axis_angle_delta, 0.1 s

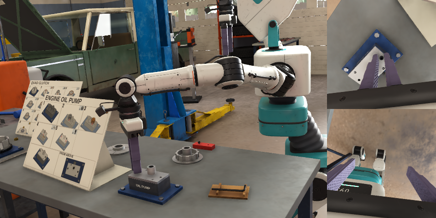R 279 -121 342, 0 0 -100, 0 -100 0, 128. L 465 618 70, 0 0 -100, 58 -82 0, 15. Base. Camera 21 1529 493, 34 -91 -24, -94 -32 -10

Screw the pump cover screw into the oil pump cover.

left position: 0.0 0.0 0.1; rotation: 0.00 0.00 1.00 18.2
base: 0.0 0.0 0.0
